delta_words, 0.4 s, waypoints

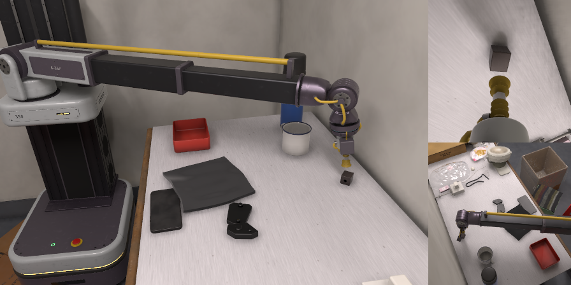R 318 491 728, 15 99 -7, 97 -16 -20, 40. Camera 1289, -3 49 87, 100 5 0

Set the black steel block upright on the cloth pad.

R right 3 down 3 near 1 tipaway 0
